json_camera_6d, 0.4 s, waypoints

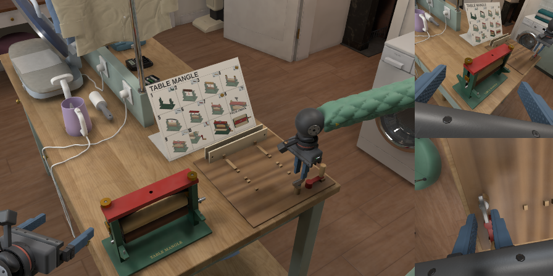R 311 115 1345, 1 78 62, -54 -52 67, 22. L -302 187 847, 31 -25 91, 94 19 -27, 110. Base. Camera 1032, -1 -79 -62
{"right": {"position": [0.311, 0.115, 1.345], "rotation": [-0.844, 0.341, -0.413, -0.535, -0.518, 0.667], "gripper": 0.022}, "left": {"position": [-0.302, 0.187, 0.847], "rotation": [0.107, -0.948, -0.300, 0.943, 0.192, -0.271], "gripper": 0.110}, "base": [0.000, 0.000, 0.000]}

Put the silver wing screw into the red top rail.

{"right": {"position": [0.312, 0.147, 1.369], "rotation": [-0.845, 0.340, -0.413, -0.535, -0.518, 0.667], "gripper": 0.022}, "left": {"position": [-0.301, 0.187, 0.847], "rotation": [0.109, -0.948, -0.299, 0.943, 0.193, -0.270], "gripper": 0.110}, "base": [0.000, 0.000, 0.000]}
